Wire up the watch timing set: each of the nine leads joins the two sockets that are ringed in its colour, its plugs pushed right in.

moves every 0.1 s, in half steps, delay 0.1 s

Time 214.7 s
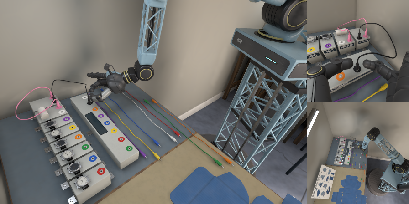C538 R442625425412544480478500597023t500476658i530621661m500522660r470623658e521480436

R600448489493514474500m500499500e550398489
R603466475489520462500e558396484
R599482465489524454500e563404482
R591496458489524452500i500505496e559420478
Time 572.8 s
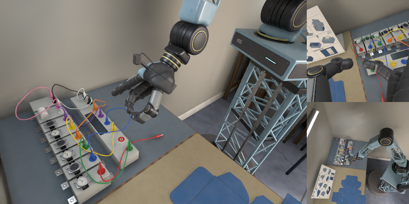C538 R495589351449573455460527588021t500477658i530624657m500521660r470624657e561431415

R521504537509490470500
R521506537511490468500
R521508539513492466500
R525510547517490462500
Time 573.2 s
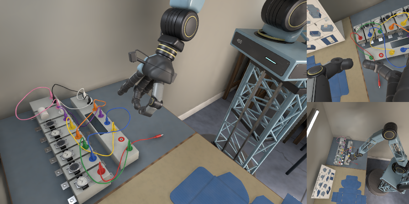C538 R500590358468584456461530587021t500477658i530624657m500521660r470624657e557430432

R531512553521488457500
R535514557527488455500e460534565
R536518559533488455500
R539524557537488457500
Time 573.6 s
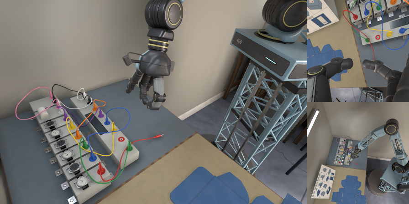C538 R507592368496595468463528589021t500477658i530624657m500521660r470624657e550435448

R539534553543488461500
R537548549547488467500
R533562543551488471500e456564413
R527576533551488477500
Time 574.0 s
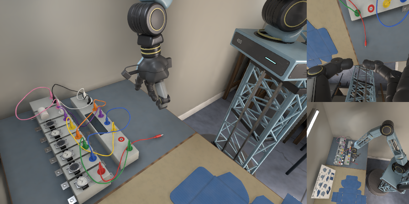C538 R516599380523597497461512591021t500477658i530624657m500521660r470625657e544442440

R519588525550486483500
R512602512540488489500
R506614504524492495500e460604421
R502616504510496498500e461596451
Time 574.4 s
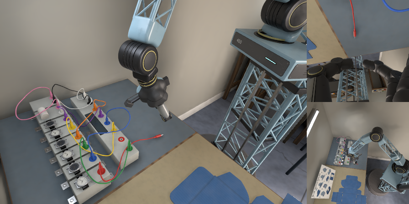C538 R521616386534589529454489588021t500477658i530624657m500521660r470625657e535460420

R502608504e469584467
R500584500e479564475
R500558498e486544486
R500530500e494522492
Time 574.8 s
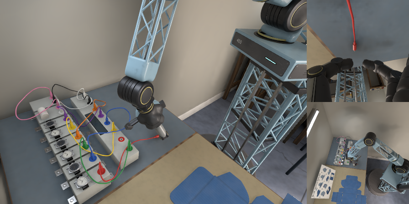C538 R521638386535587534453485587021t500477658i530624657m500521660r470625657e528478412

Re498508496
hold
hold
hold
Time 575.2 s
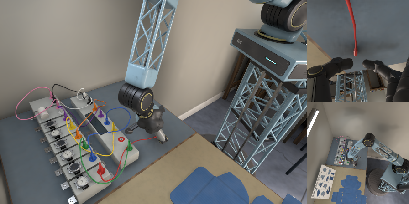C538 R521642386535587534452485587021t500477658i530624657m500521660r470625657e527481411

R500504500
R502508500
R502510500
R502510502502500502500
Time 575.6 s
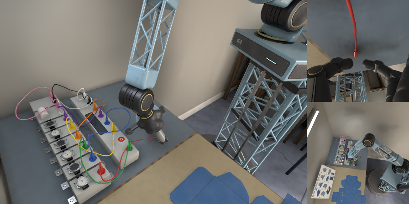C538 R521643386535587534453485587021t500477658i530624657m500521660r470625657e527481410

R502512502
R504512500
R502512500500498500500
R502512500
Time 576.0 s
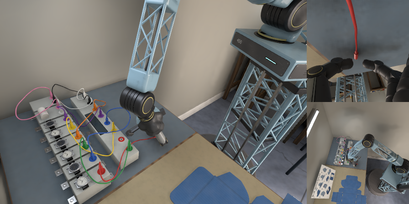C538 R521645387534587535453484587021t500477658i530624657m500521660r470625657e527483409

R502512500
R502512500
R500510500
R500510500e494512504
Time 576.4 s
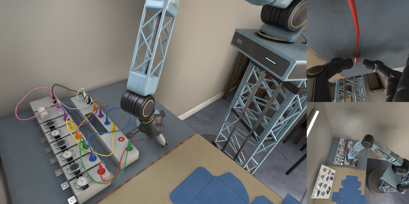C538 R522648387534587535452484586021t500477658i530624657m500521660r470625657e527485408

R500510500
R502510502
R500508502
R500506500
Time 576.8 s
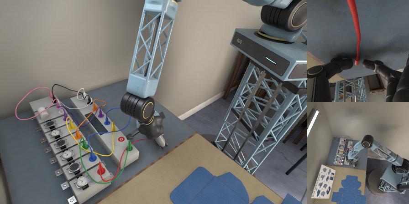C538 R522650387534587535452484586021t500477657i530624657m500521660r470625657e526487408

R500500500
hold
Rt500499502
Rt500499501
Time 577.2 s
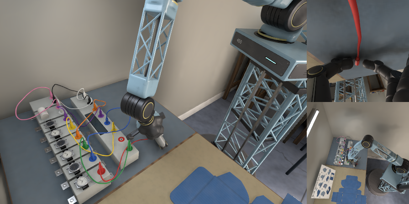C538 R522650386534587535452484586021t500477657i530624657m500521660r470625657e526487408

hold
Rt500499501
Rm500499500
Rt500503501m500496500
R500502502t500504501m500495500
R500504502t500504500m500495500
Rt500504500m500495500
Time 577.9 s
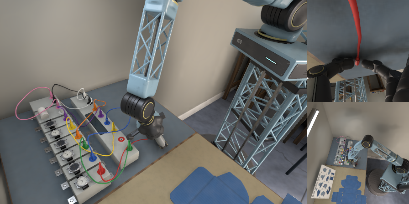C538 R522650386534587535452484586015t500480658i530624657m500518660r470625657e526487408

Rt500503500m500495500
R500504502m500495500
Rt500503501m500495500
Rt500503501m500498500
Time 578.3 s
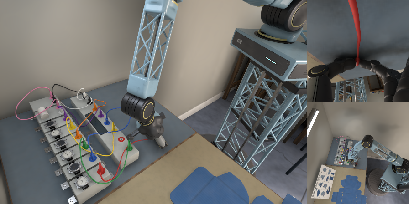C538 R522650386534588535452484586006t500483657i530624657m500513661r470625657e526487408

Rt500499500m500498498
Rt500501498i500496503m500494496r500497502
Ri500493506m500493495r500494505
Rt500503499i500493506m500493497r500493506
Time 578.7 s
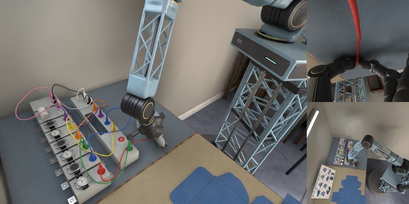C538 R522650387534588535452484586005t500483657i530622659m500512660r470623659e526487408

Rt500504499i500492506m500493497r500492506
Ri500492506m500492497r500492506
Rt500505498i500492506m500491495r500492506
Ri500492505r500492505
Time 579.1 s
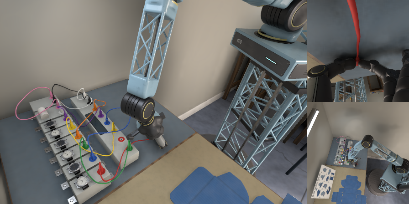C538 R522650387534588535452484586005t500483657i530613666m500511660r470614666e526487408

Ri500492505m500491495r500492505
Ri500493504r500492505
R500498500t500507497m500488493r500495503
R500492500t500508497i500497501m500487493r500499500
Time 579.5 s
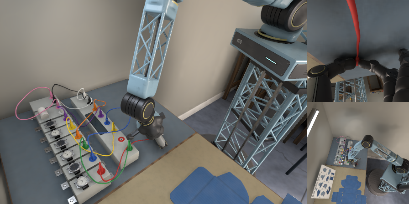C538 R522650387534587535452484586005t500483657i530608670m500511660r470604672e526487408

R500478500t500508496i500500499m500486492r500503498
R500460500t500509496i500503498m500485492r500506496
R498436502496506496500t500510495i500503499m500484491r500504498
R496418502488512490500i500497502m500484490r500498501e498446568
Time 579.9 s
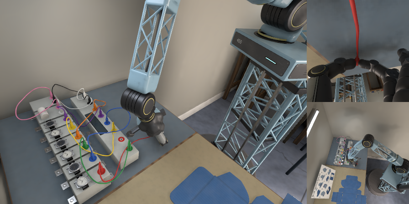C538 R522644387534587535452484586004t500484658i530607670m500511661r470607670e527483409

R494418506480522483500t500511494i500493504m500483489r500493504e492450594
R494432508473530477500i500494503m500482489r500494503e489464600
R492448504465534479500t500512493i500496502m500481488r500496502e489474606
R490458504460532487500i500499500r500499500e489480622
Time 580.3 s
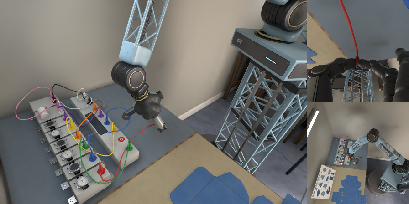C538 R521629387548587515466503594004t500484658i530602673m500511661r470602673e526473424

R490462504460530495500i500501499m500480487r500502499e495482632
R490464504462530503500t500513492i500503499m500479486e500484634
R488466500462530507500i500503499r500503499e508484632
R486468500462528513500t500514491i500502499m500478485r500502499e515486632
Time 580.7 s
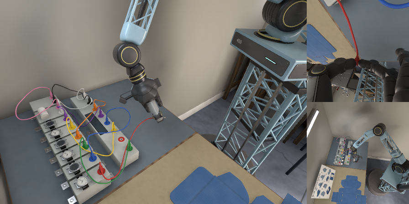C538 R519621386548586481486529595004t500484658i530603672m500511661r470603672e526468449

R486470500464528517500m500477485e521490629
R482470496465530525500e527488621
R480472491467532531500t500515490m500476483r500499500e531492617
R478476491473534537500i500499501m500475483e531502615
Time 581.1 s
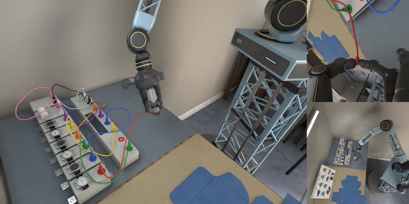C538 R515615385529583453498550587004t500484658i530604671m500511661r470604671e530464473

R476478491477534541500
R474480487481534544500t500516489i500498501m500474482r500499501
R474484485489532544500
R474488485497530542500t500517488i500498501m500473480r500498501
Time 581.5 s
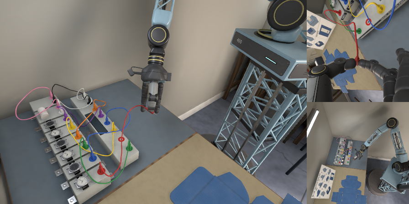C538 R509610382493578438501562579004t500484658i530603672m500511661r470603672e535466493

R474490483501530542500
R474492481505530540500t500518488i500498501m500472479r500498501
R474496481509530540500
R473498479513532538500t500519487i500497501m500471478r500498501
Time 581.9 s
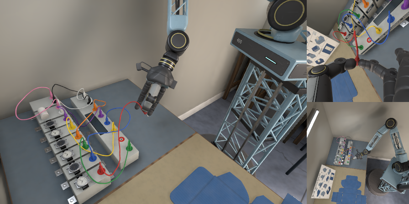C538 R503608379459573445499560580004t500484658i530601673m500511661r470601673e534467491

R469498477519534539500e459518383
R465502477527536537500t500520486i500498501m500470477r500497501e455540383
R465508479531536533500i500498501m500469476r500497501e453566393
R469514479531534529500e457578395
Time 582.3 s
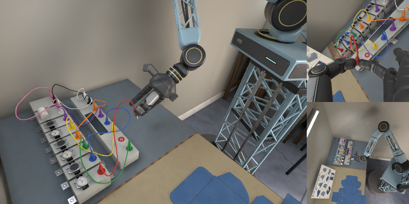C538 R496608376431565468504548588004t500484658i530598674m500511661r470598674e526471470

R470518481533534525500t500521485i500498501m500468475r500498501e465570381
R468524481538536519500
R468532481542538513500
R472544485542538509500i500498501m500467474r500499501
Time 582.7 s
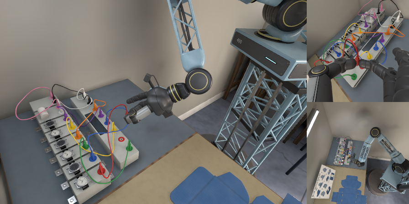C538 R489612373418558501520526594004t500484658i530597675m500511661r470596675e519484447

R476554491538534507500
R478568495528524505500
R482572500516514504500
R488560504
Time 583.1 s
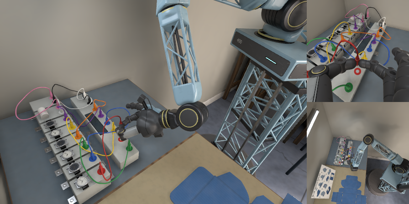C538 R483624372419551530538506592004t500484658i530595676m500511661r470595676e518498423

R494538504t500522485m500466473r500499500
R498518502t500521486m500467474
Rt500518488i500496502m500471479r500496501
Rt500515490i500492503m500475483r500493503
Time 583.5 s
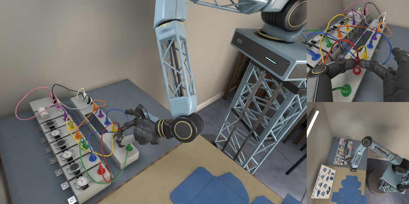C538 R482631373419550532539505592004t500484659i530595676m500511662r470594676e518506419

Rt500512493i500493503m500480488
Rt500511493i500498501m500481488r500499501
Ri500503499r500503499
hold
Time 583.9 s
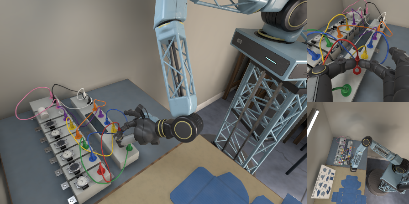C538 R482631373419550532539505592004t500484659i530589678m500511662r470589678e518506419

Ri500504498r500504498
hold
R502502500504500500500
R510508494510500500500
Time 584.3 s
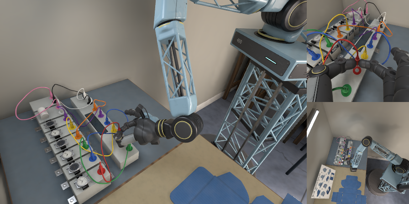C538 R482631373419550532539505592004t500484659i530594677m500511662r470593677e517506420

R514512492512500500500
R510512494
R502508500
R500508502
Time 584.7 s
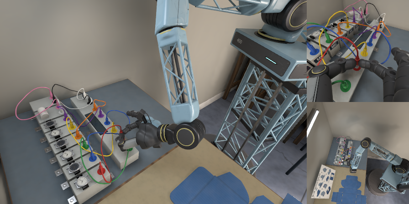C538 R484633372419547535539499592004t500484659i530594676m500511662r470594676e518509415

R500508500
R500508498
hold
hold
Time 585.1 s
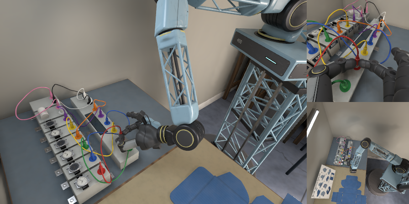C538 R484635372419548535539499592004t500484659i530594676m500511662r470594676e518510415

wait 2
R500502500
hold
Rt500513493m500479487r500501500
R500506500t500515491m500476484
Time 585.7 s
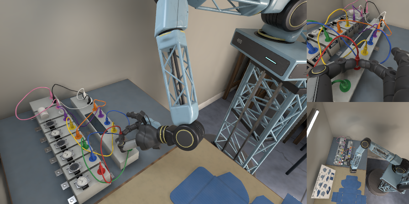C538 R484635372419548535539499592004t500484659i530594676m500511662r470594676e518510415

R500508500t500517489m500473481
R502510500t500519487m500471478
R500508500t500521486m500468476
Rt500522484m500466472
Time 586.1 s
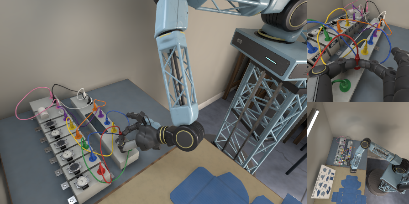C538 R484636372419547535539500592004t500484659i530594676m500511662r470595676e518511414

hold
hold
R502494500504500508500
R504484500506500516500
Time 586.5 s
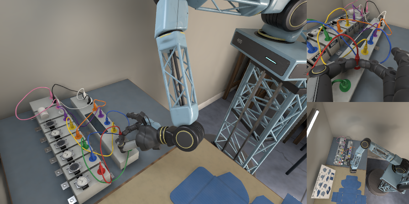C538 R484636372419547535539500592004t500484659i530594676m500511662r470595676e518511414

R504488500506500514500
R502500502t500521485m500467474r500499500
R500508500t500518487i500497502m500471479r500496502
R500508498t500515490i500493503m500476484r500493503
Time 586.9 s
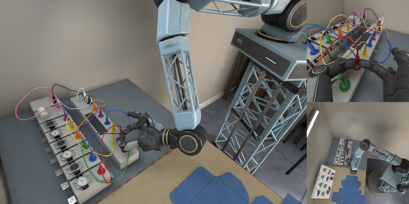C538 R485634372416540536539500592003t500484659i530594676m500511662r470595676e519513410

R500506500t500512493i500495502m500481488r500495502
R500506502i500499500r500499500
Ri500503499r500503499
Rt500513492i500504498m500479487r500504498
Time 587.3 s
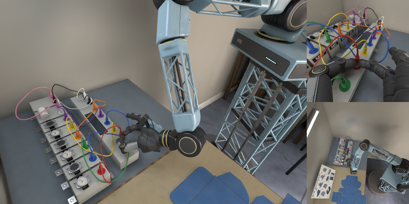C538 R485635371416540536539500592003t500484659i530589678m500511662r470589679e520514410

Rt500515490i500504499m500476484r500504498
Rt500517488m500473481
Rt500519487i500502499m500471478
Rt500521485m500468475
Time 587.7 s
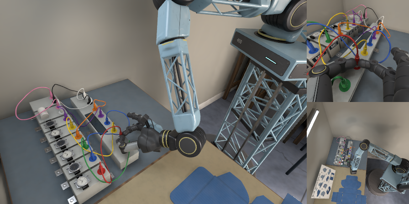C538 R485635371416540536539500592003t500484659i530594677m500511662r470593676e520514410

Rt500523483m500466472
R500506500
R500510500
R502512500
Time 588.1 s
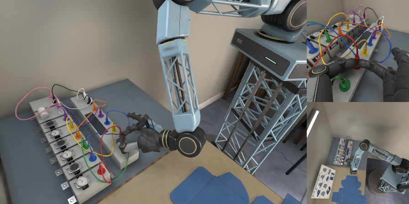C538 R485635371416540536539500592003t500484660i530595676m500511661r470594676e520514410

R502512500
hold
R500506502
hold
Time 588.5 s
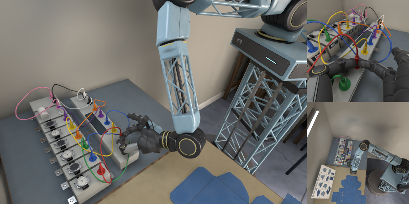C538 R485636371415539536539500592003t500484660i530595676m500511661r470594676e520515409

hold
R500508500
R500512500
R500514502
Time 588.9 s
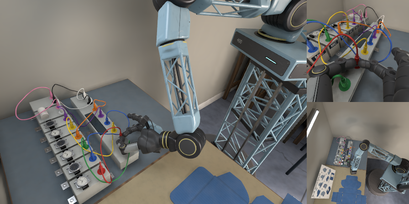C538 R485637371415539536539500592003t500484660i530595676m500511661r470594676e520515409

R500514502
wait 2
R500510502t500521485i500503499m500468476r500503499
R500506502500500500500t500512491i500514493m500482487r500513493
R500502502t500501497i500522488m500499496r500525485
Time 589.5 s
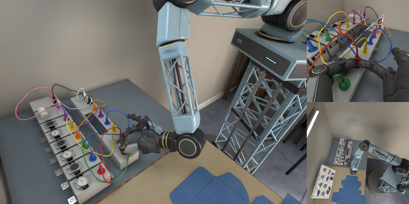C538 R485637371415539536539500592003t500484660i530595676m500511661r470594676e520516409

R500498502t500497499i500521487m500506499
R500490502t500497498i500514490m500507499r500515490
R500482500m500507500r500510493e498492508
R498476500i500505495m500503500
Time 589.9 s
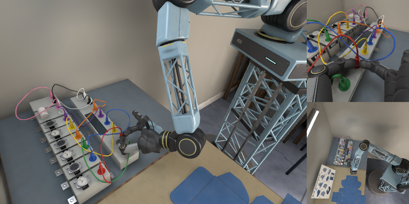C538 R485636372415539536539500592009t500482658i530618663m500514660r470618662e520515409

R494472502i500505495
R490480504m500499500r500501499
R488492506t500500501
R490500506i500505496
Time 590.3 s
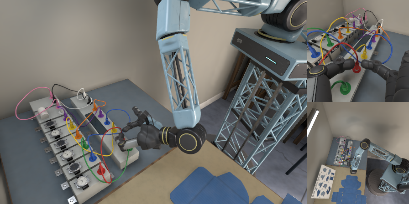C538 R484631372415539536539500592013t500481657i530620661m500517660r470623658e519511412

hold
hold
Ri500504496
Rt500502500i500502498m500499501
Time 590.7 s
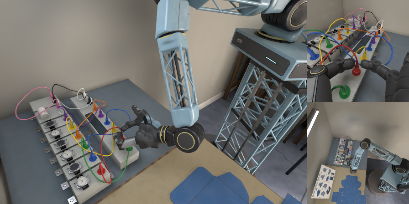C538 R482631372415539536539500592012t500481658i530622659m500517660r470623658e519511412

Rt500505500i500502498m500496501
Rm500495500
Rt500505500m500495500
Rt500501500m500495500
